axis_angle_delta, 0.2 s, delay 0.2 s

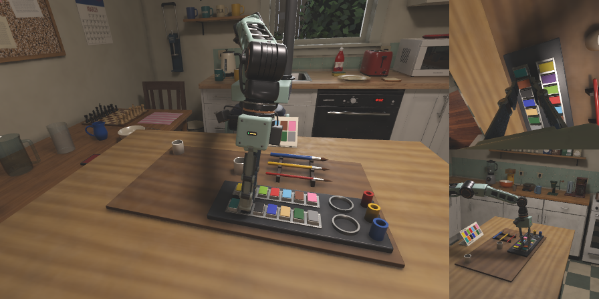R 770 136 60, 20 -6 -98, -98 -3 -20, 31. Base. Camera 1168 230 383, -84 -30 -45, -32 95 -4

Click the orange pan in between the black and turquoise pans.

position: 0.0 0.0 -0.2; gripper: 0.1
base: 0.0 0.0 0.0
